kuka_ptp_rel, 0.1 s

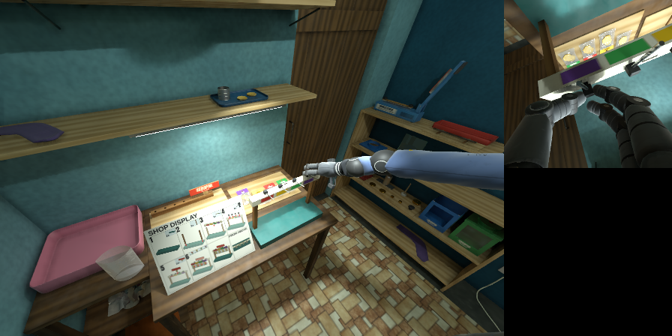R joints 99 77 -122 112 -16 -13 30, 825 -452 302, 73 30 -62, -6 93 38, 5, tips 0 -15 176, 15 17 178, -15 9 176. Torso joints 860. Base. Head -11 37. Camera 141 -26 909, 78 -14 -61, -18 -98 -1

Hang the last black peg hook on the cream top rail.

PTP_REL {A1 -0.18, A2 -0.06, A3 -0.01, A4 -0.15, A5 0.20, A6 0.05, A7 -0.10}
GRIP(0.0)
